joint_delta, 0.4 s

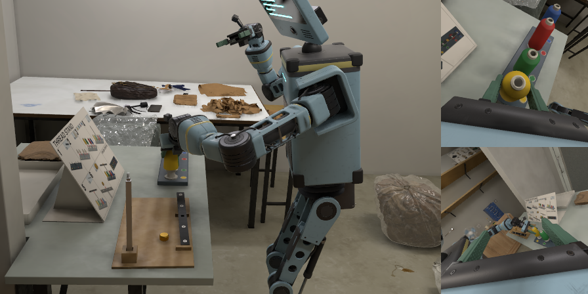R joints 34 59 31 125 -58 73 13, 325 -306 510, 48 87 -13, 77 -49 -41, 110. L joints 72 38 -75 98 -102 49 -12, 513 66 117, 27 -62 -74, -91 -41 1, 48. Torso joints 512. Base. Camera 268 1682 724, 3 -94 -33, -100 -5 5

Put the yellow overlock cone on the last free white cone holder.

L478494493484489479485490 B500500500
